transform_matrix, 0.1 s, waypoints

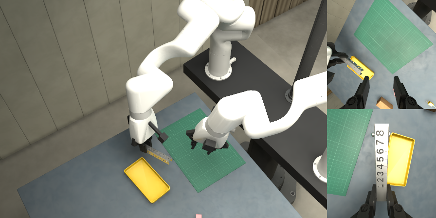R 623 -113 95, 14 24 -96, 96 22 19, 20. L 502 60 191, 13 -23 -96, -60 76 -26, 50. Camera 997 572 1451, -32 -47 -83, -79 61 -4
right matrix: -0.259 0.956 0.135 0.623 0.944 0.221 0.244 -0.113 0.204 0.191 -0.960 0.095; gripper: 0.020
left matrix: -0.790 -0.598 0.135 0.502 -0.611 0.757 -0.231 0.060 0.036 -0.265 -0.964 0.191; gripper: 0.050

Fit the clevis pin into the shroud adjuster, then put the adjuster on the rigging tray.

right matrix: -0.060 0.981 0.184 0.667 0.998 0.054 0.035 -0.091 0.024 0.186 -0.982 0.067; gripper: 0.000
left matrix: -0.791 -0.597 0.135 0.501 -0.611 0.758 -0.229 0.060 0.035 -0.264 -0.964 0.190
